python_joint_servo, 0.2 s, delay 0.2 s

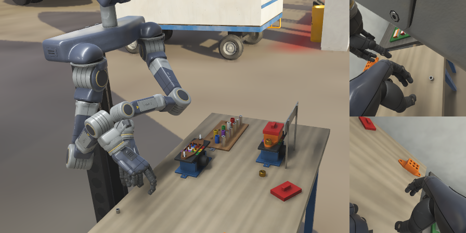R joints 89 25 -51 116 40 -95 -19, 383 -393 1006, 0 0 -100, 100 1 0, 69, tips 15 5 125, 24 88 126, 6 89 126, -10 40 66, -21 39 60. L joints -41 56 -64 71 21 -75 50, 271 -321 961, 0 1 -100, -62 78 1, 24, tips 15 -27 124, 24 -66 125, 6 -67 125, -10 -40 66, -22 -39 59. Torso joints 667. Base. Camera 992 -1176 1668, -47 79 -40, 87 48 -7
right.servo_j([1.561, 0.432, -0.890, 2.031, 0.697, -1.663, -0.339])
right.gripper.move(0.069)
right.move_thumb(0.015, 0.005, 0.125)
right.move_index(0.024, 0.088, 0.126)
right.move_middle(0.006, 0.089, 0.126)
right.move_ring(-0.010, 0.040, 0.066)
right.move_little(-0.021, 0.039, 0.060)
left.servo_j([-0.710, 0.970, -1.114, 1.234, 0.367, -1.300, 0.865])
left.gripper.move(0.024)
left.move_thumb(0.015, -0.027, 0.124)
left.move_index(0.024, -0.066, 0.125)
left.move_middle(0.006, -0.067, 0.125)
left.move_ring(-0.010, -0.040, 0.066)
left.move_little(-0.022, -0.039, 0.059)
torso.move(0.667)
base.move(0.000, 0.000, 0.000)

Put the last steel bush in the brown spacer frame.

right.servo_j([1.559, 0.434, -0.890, 2.032, 0.697, -1.665, -0.335])
right.move_index(0.024, 0.089, 0.126)
right.move_little(-0.022, 0.039, 0.060)
left.servo_j([-0.880, 1.006, -1.110, 0.891, 0.432, -1.019, 0.751])
left.move_ring(-0.010, -0.040, 0.065)
left.move_little(-0.021, -0.039, 0.059)
